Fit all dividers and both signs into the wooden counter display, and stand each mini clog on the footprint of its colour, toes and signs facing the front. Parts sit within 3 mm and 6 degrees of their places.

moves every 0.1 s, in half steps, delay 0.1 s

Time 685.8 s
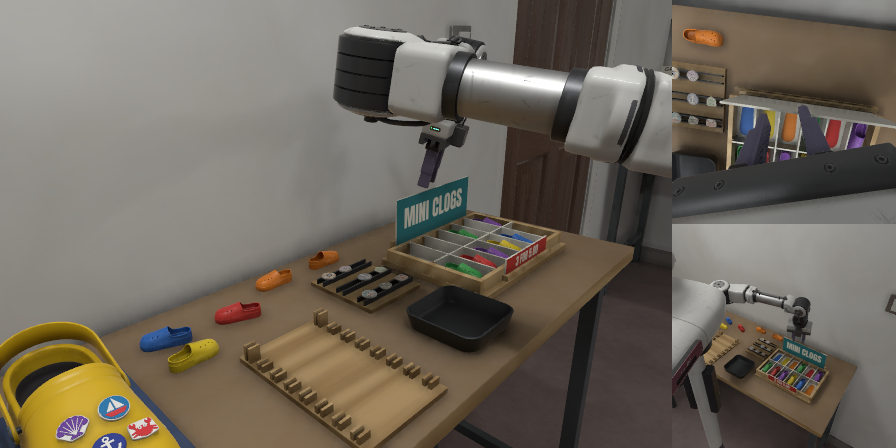C520 R540562475477597508532500595034e513505389

R388508466500426500500e486500469
R390522466500428500500e487508475
R393534469500430500500e489516481
R399548471500432500500
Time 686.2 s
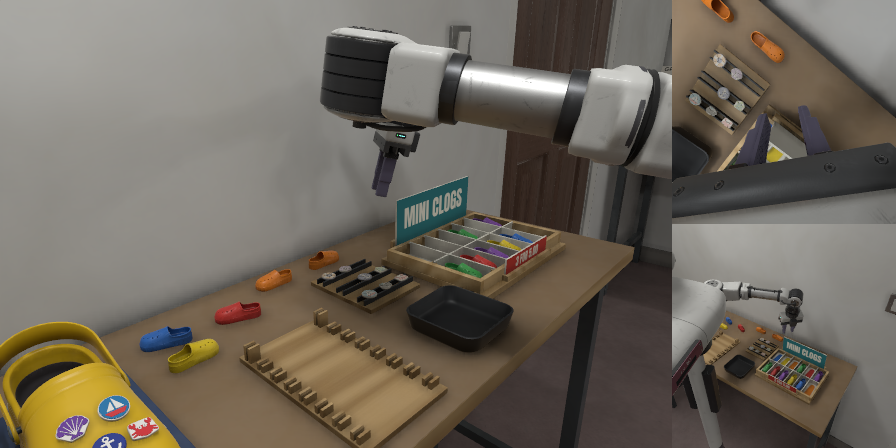C520 R517565468477597495479500598034e510507383

R403556471500436500500
R405556471500438502500
R417552474500444502500e496526498
R435548481500456500500
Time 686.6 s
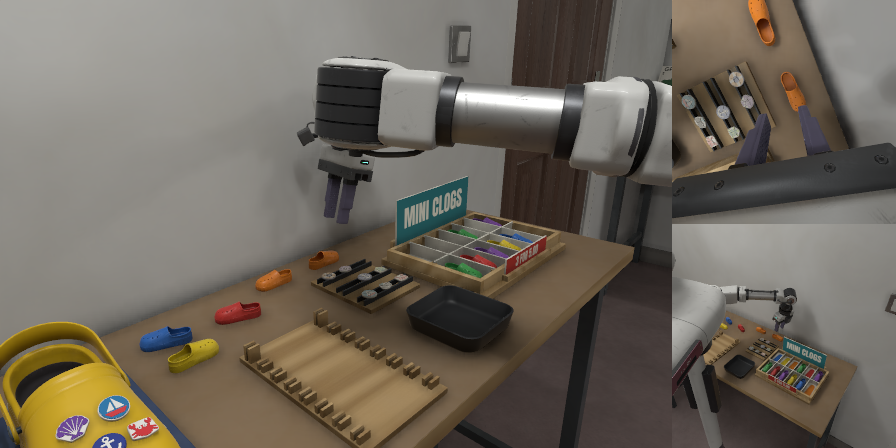C520 R497577463481597484438501579034e508514381

R459538488500472500500
R480530495
R494520500500496502500
hold
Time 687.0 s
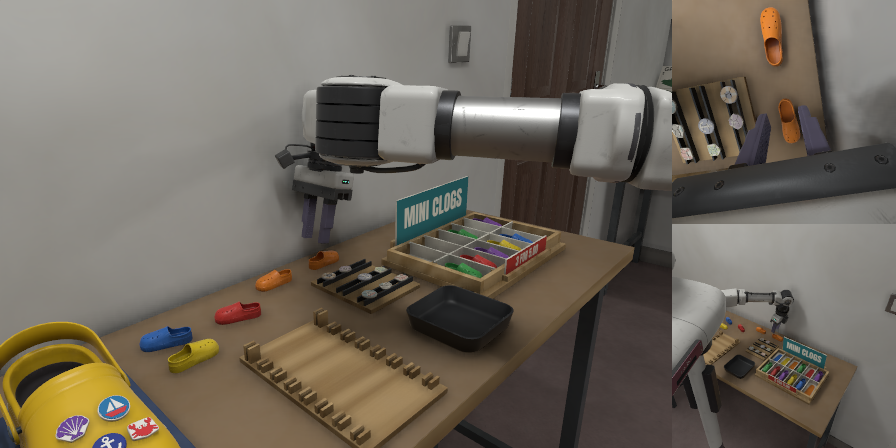C520 R491584461483597482428501570034e508518381

hold
hold
hold
R500510500500502500500
R502522500
